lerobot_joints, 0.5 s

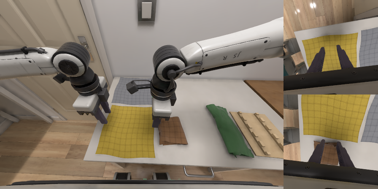R joints 112 24 -105 119 -75 75 4, 337 -56 892, 0 0 -100, 100 -6 0, 40. L joints 99 46 -93 125 97 -89 -14, 353 157 892, 0 0 -100, 100 -5 0, 40. Torso joints 292. Base. Head 0 48. Camera 149 0 1260, 67 0 -74, 0 -100 0
{"right_j1.pos": 111.9, "right_j2.pos": 23.8, "right_j3.pos": -105.2, "right_j4.pos": 119.1, "right_j5.pos": -74.8, "right_j6.pos": 75.3, "right_j7.pos": 3.9, "right_grip.pos": 31, "left_j1.pos": 99.0, "left_j2.pos": 45.7, "left_j3.pos": -92.9, "left_j4.pos": 125.2, "left_j5.pos": 97.3, "left_j6.pos": -89.1, "left_j7.pos": -13.6, "left_grip.pos": 31, "t1.pos": 292.4, "forward.pos": 0.0, "left.pos": 0.0, "turn_left.pos": 0.0, "pan.pos": 0.1, "tilt.pos": 48.1}

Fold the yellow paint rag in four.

{"right_j1.pos": 108.3, "right_j2.pos": 21.0, "right_j3.pos": -107.7, "right_j4.pos": 118.1, "right_j5.pos": -79.3, "right_j6.pos": 72.6, "right_j7.pos": 5.2, "right_grip.pos": 31, "left_j1.pos": 95.3, "left_j2.pos": 47.3, "left_j3.pos": -95.3, "left_j4.pos": 126.3, "left_j5.pos": 92.2, "left_j6.pos": -86.6, "left_j7.pos": -13.8, "left_grip.pos": 31, "t1.pos": 292.4, "forward.pos": -0.2, "left.pos": 0.0, "turn_left.pos": 0.0, "pan.pos": 0.2, "tilt.pos": 48.1}
